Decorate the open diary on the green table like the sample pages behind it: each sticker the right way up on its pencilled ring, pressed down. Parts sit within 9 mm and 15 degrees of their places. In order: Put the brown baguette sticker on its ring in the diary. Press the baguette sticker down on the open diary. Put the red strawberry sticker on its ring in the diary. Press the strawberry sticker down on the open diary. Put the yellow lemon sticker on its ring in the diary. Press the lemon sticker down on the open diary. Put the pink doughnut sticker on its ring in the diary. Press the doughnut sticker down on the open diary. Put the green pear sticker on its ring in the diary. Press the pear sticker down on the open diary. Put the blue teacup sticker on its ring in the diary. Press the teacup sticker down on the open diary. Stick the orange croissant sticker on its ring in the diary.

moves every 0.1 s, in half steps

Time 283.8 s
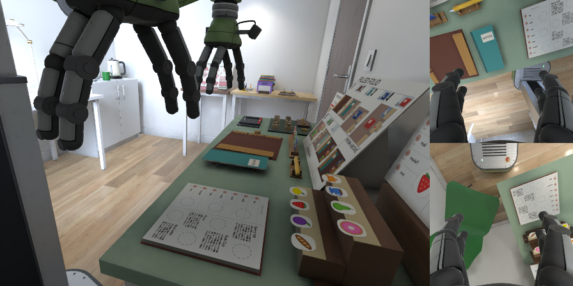C519 R479513310500600500556500583126t518426647i518574647m482574647r482426647e403466311 L504513400500600500444500417126t518574647i518426647m482426647r482574647e430472393

R498498500 L498498500
hold
Le502514500
R496500498e500498500 Le504520500
hold
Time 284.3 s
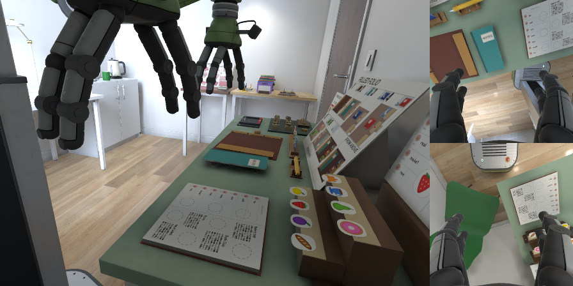C519 R479513310500600500556500583126t518426647i518574647m482574647r482426647e403465311 L504513400500600500444500417126t518574647i518426647m482426647r482574647e430474393

hold
L496498498
hold
hold
hold
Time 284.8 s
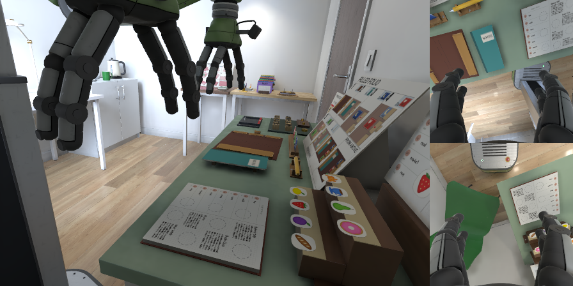C519 R479513310500600500556500583126t518426647i518574647m482574647r482426647e403465311 L504513400500600500444500417126t518574647i518426647m482426647r482574647e430474393

B500503506
B500508519
B500514535
B500520549
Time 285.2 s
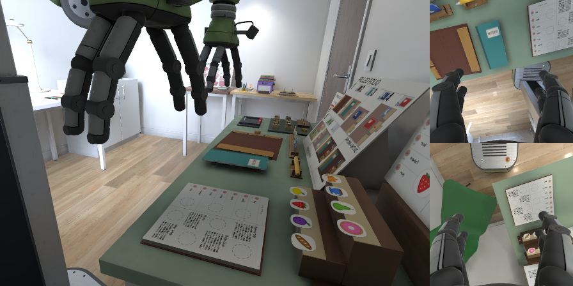C519 R483513317500600501552500585126t518426647i518574647m482574647r482426647e407465315 L503513408500600501448501414126t518574647i518426647m482426647r482574647e430474399

B500525560
B500528567
B499529571
B499529570
